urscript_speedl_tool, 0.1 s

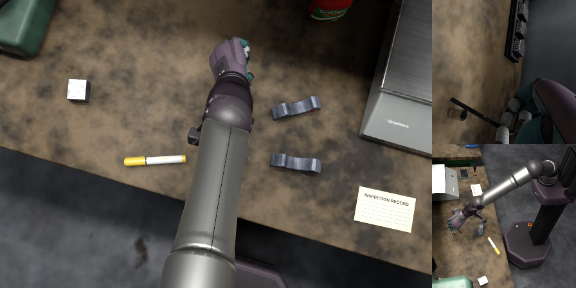R 64 767 264, 56 77 31, -56 8 83, 0, tips 19 37 106, 20 52 108, 6 44 67, -10 42 59, -21 41 54. Camera 864, 1 99 13, 100 -1 0

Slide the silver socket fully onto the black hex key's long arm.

speedl(in_tool([-0.062, -0.001, 0.023, 0.08, -0.41, 0.18]), a=5)
rq_move(254)
set_thumb([0.005, 0.020, -0.003])
set_index([0.003, -0.010, -0.005])
set_middle([0.000, -0.007, 0.012])
set_ring([0.000, 0.000, 0.000])
set_little([0.000, 0.000, 0.000])
